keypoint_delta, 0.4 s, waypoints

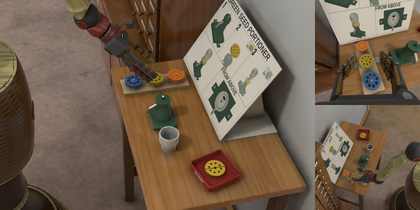R 1 1042 1296, 71 70 -1, -1 -1 -100, 80. Camera 1122, 2 68 73, 100 -3 0

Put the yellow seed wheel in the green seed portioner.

R512527505500497491501498509
